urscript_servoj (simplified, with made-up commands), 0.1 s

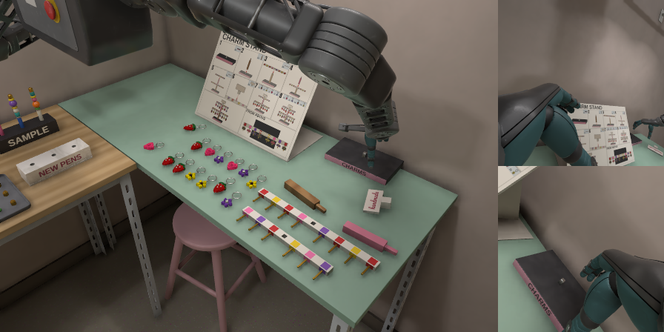R joints 44 79 -86 89 -36 4 105, 492 -479 96, 20 -3 -98, 89 41 17, 90, tips 15 -5 125, 21 99 126, 4 100 125, -12 99 122. L joints -52 4 40 140 109 -69 -29, 242 253 311, 15 -84 -52, -92 7 -38, 96, tips 15 12 123, 21 -106 124, 4 -106 125, -13 -107 122. Torso joints 495. Base. Camera -384 -845 724, 57 55 -61, 69 -72 0
right: servoj([0.7651, 1.3850, -1.4975, 1.5610, -0.6338, 0.0661, 1.8377])
right: rq_move(16)
right: set_thumb([0.015, -0.005, 0.125])
right: set_index([0.021, 0.099, 0.126])
right: set_middle([0.004, 0.100, 0.125])
right: set_ring([-0.012, 0.099, 0.122])
left: servoj([-0.9160, 0.0732, 0.6974, 2.4474, 1.9069, -1.2068, -0.4999])
left: rq_move(0)
left: set_thumb([0.015, 0.012, 0.123])
left: set_index([0.021, -0.106, 0.124])
left: set_middle([0.004, -0.106, 0.125])
left: set_ring([-0.013, -0.107, 0.122])
set_torso([0.495])
set_base([0.000, 0.000, 0.0000])

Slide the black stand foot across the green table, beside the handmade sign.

right: servoj([0.9853, 1.3789, -1.7019, 1.5635, -0.8176, 0.1623, 1.9168])
right: set_thumb([0.015, -0.006, 0.125])
set_base([0.000, 0.000, 0.0006])
